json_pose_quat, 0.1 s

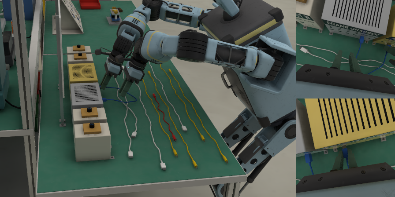R 635 -140 49, 41 0 -91, -1 -100 0, 15. L 574 40 101, 42 2 -91, 0 -100 -2, 23. Base. Camera 815 1594 868, -20 -87 -45, -98 20 5
{"right": {"position": [0.635, -0.140, 0.049], "rotation": [0.001, -0.977, 0.005, -0.211], "gripper": 0.015}, "left": {"position": [0.574, 0.040, 0.101], "rotation": [0.008, -0.977, 0.000, -0.214], "gripper": 0.023}, "base": [0.000, 0.000, 0.000]}

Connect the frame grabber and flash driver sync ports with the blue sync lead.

{"right": {"position": [0.639, -0.141, 0.049], "rotation": [0.001, -0.977, 0.006, -0.214], "gripper": 0.000}, "left": {"position": [0.574, 0.041, 0.100]}}
